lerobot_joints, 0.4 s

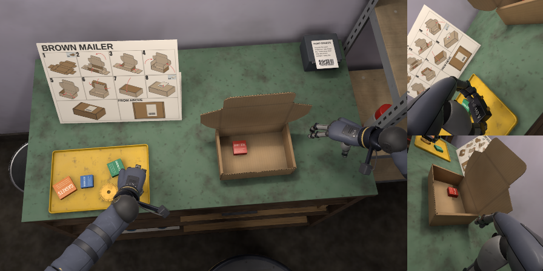R joints 37 54 -33 108 76 -66 -16, 524 -220 123, 6 7 -100, 63 77 9, 96, tips 15 -12 123, 24 105 124, 7 106 125, -10 40 66, -21 39 60. L joints 90 86 -113 124 42 -46 41, 451 380 75, 5 20 -98, -97 25 0, 44, tips 15 -17 124, 23 -77 125, 7 -75 125, -10 -42 56, -22 -42 51. Torso joints 683. Base. Camera 145 201 1266, 36 -3 -93, -8 -100 0
{"right_j1.pos": 36.6, "right_j2.pos": 53.6, "right_j3.pos": -33.4, "right_j4.pos": 107.9, "right_j5.pos": 75.8, "right_j6.pos": -65.8, "right_j7.pos": -16.1, "right_grip.pos": 100, "right_thumb_x.pos": 14.8, "right_thumb_y.pos": -12.1, "right_thumb_z.pos": 123.0, "right_index_x.pos": 23.9, "right_index_y.pos": 105.5, "right_index_z.pos": 124.2, "right_middle_x.pos": 6.6, "right_middle_y.pos": 106.3, "right_middle_z.pos": 125.5, "right_ring_x.pos": -10.1, "right_ring_y.pos": 39.7, "right_ring_z.pos": 66.3, "right_little_x.pos": -21.1, "right_little_y.pos": 38.6, "right_little_z.pos": 59.7, "left_j1.pos": 89.8, "left_j2.pos": 86.5, "left_j3.pos": -113.0, "left_j4.pos": 124.2, "left_j5.pos": 41.6, "left_j6.pos": -45.5, "left_j7.pos": 40.5, "left_grip.pos": 45, "left_thumb_x.pos": 14.9, "left_thumb_y.pos": -17.4, "left_thumb_z.pos": 124.2, "left_index_x.pos": 23.3, "left_index_y.pos": -77.0, "left_index_z.pos": 124.9, "left_middle_x.pos": 6.5, "left_middle_y.pos": -75.1, "left_middle_z.pos": 125.0, "left_ring_x.pos": -9.9, "left_ring_y.pos": -42.2, "left_ring_z.pos": 56.0, "left_little_x.pos": -21.7, "left_little_y.pos": -41.5, "left_little_z.pos": 50.9, "t1.pos": 682.9, "forward.pos": 0.0, "left.pos": 0.0, "turn_left.pos": 0.0}

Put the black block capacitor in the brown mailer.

{"right_j1.pos": 37.0, "right_j2.pos": 53.8, "right_j3.pos": -33.7, "right_j4.pos": 108.0, "right_j5.pos": 76.0, "right_j6.pos": -65.8, "right_j7.pos": -15.9, "right_grip.pos": 100, "right_thumb_x.pos": 14.9, "right_thumb_y.pos": -11.6, "right_thumb_z.pos": 123.5, "right_index_x.pos": 24.0, "right_index_y.pos": 105.6, "right_index_z.pos": 124.2, "right_middle_x.pos": 6.6, "right_middle_y.pos": 106.5, "right_middle_z.pos": 125.5, "right_ring_x.pos": -10.1, "right_ring_y.pos": 39.8, "right_ring_z.pos": 65.9, "right_little_x.pos": -20.8, "right_little_y.pos": 38.5, "right_little_z.pos": 59.9, "left_j1.pos": 101.6, "left_j2.pos": 74.1, "left_j3.pos": -118.1, "left_j4.pos": 120.6, "left_j5.pos": 63.8, "left_j6.pos": -38.9, "left_j7.pos": 12.7, "left_grip.pos": 30, "left_thumb_x.pos": 16.1, "left_thumb_y.pos": -31.6, "left_thumb_z.pos": 121.8, "left_index_x.pos": 23.1, "left_index_y.pos": -71.3, "left_index_z.pos": 124.3, "left_middle_x.pos": 6.3, "left_middle_y.pos": -67.4, "left_middle_z.pos": 123.0, "left_ring_x.pos": -10.0, "left_ring_y.pos": -42.4, "left_ring_z.pos": 55.7, "left_little_x.pos": -21.3, "left_little_y.pos": -41.5, "left_little_z.pos": 50.8, "t1.pos": 680.8, "forward.pos": 0.2, "left.pos": 0.0, "turn_left.pos": 0.0}
